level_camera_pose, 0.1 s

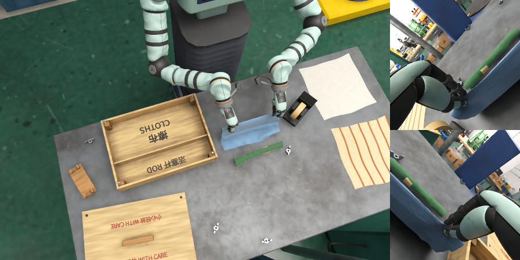R 157 1128 379, 6 99 -15, 34 -16 -92, 0, tips 12 30 105, 18 41 105, 3 41 105. L 342 1128 438, 4 99 -16, -25 16 96, 0, tips 12 -29 105, 19 -40 105, 4 -40 106. Base. Camera 2091, 1 95 31, 100 -1 0
R539782345506599485534484408000t500500500i500500500m500500500 L585782359504599484475516596000t500500500i500500500m500500500 B500500500

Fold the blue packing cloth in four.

R540780344506599484535483408000t501514495i499493497m501495498 L586780359504599484476517596000t501487495i498506497m500505497
